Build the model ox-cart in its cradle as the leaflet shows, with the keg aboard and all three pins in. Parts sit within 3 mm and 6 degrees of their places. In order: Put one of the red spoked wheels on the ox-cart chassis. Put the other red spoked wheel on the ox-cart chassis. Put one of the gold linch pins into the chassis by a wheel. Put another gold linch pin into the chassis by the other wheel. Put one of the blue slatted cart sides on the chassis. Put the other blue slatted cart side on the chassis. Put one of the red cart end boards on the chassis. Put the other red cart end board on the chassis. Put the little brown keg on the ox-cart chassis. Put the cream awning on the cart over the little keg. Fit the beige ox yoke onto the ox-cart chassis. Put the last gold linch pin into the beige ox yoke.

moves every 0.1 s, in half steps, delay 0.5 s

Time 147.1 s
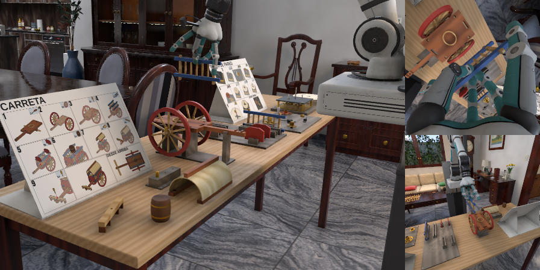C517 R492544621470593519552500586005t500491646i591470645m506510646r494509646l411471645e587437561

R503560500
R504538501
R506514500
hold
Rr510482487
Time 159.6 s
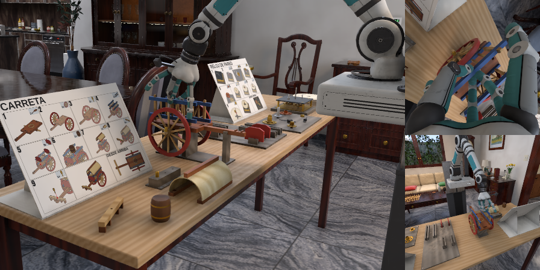C517 R474575597465591521551500586005t500490646i589471645m506508646r494509646l406469643e566448559

R504498504
hold
hold
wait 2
R504498501499502501500
R506502503
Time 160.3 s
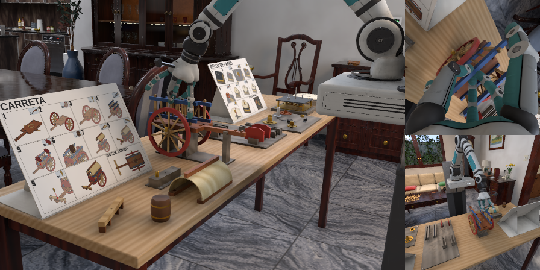C517 R474575598465591521551500586005t500490646i589471645m506508646r494509646l406469643e566448559

R504506504500500503500
R504508501
R503508500
R501508499
R501508501
R504508501
R504504501
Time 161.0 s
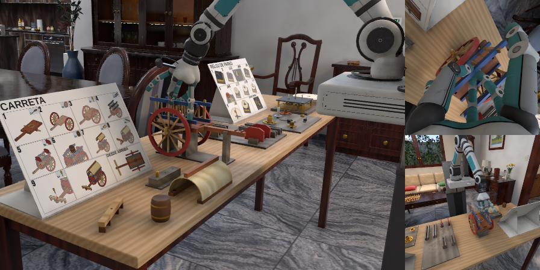C517 R475576598464591521552501585005t500490646i589471645m506508646r494509646l406469643e566448560

R503500500
hold
hold
Rt500515491m493487491r507488492
R503496500t500504498m498496498r502496498
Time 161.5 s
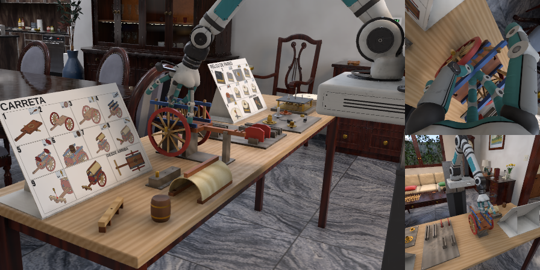C517 R475579598464591521552501586005t500490646i589471645m506508646r494509646l406469643e565449560

Rt500499500m500501500r500501500
hold
Rt500500499m500500499r500501499
Rt500500499m501500499r499500499
Rt500499499m501501499r499501499
R504494501t500499499m501501500
R507478499r500501500
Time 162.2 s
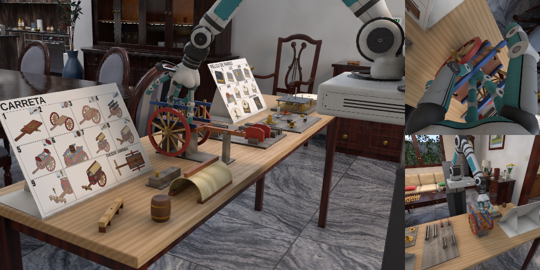C517 R474579598464591521552501586009t500487647i589471645m507510647r493510646l406469643e565449560

R510458496
R513430496t500499501i510497494m501501500r499501501l492497494
R517410497499500499500i516495491l487496491
R530404502t500499501m501501500r499501501l485495489
R544410510500500497500i511497492l489497491
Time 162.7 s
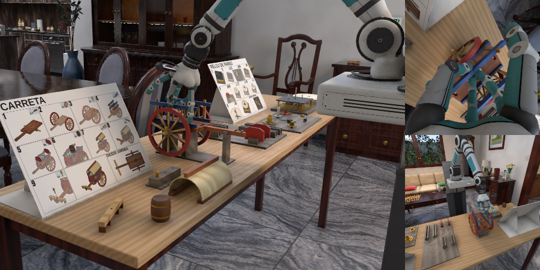C517 R475578598464591521552501586012t500486645i589471645m508511646r492511645l406469643e565449560

R566444525t500499500i509497493l493498494
R587486538501500499500i507498494
R592522545503500497500
R586544545
R583556542i503499497
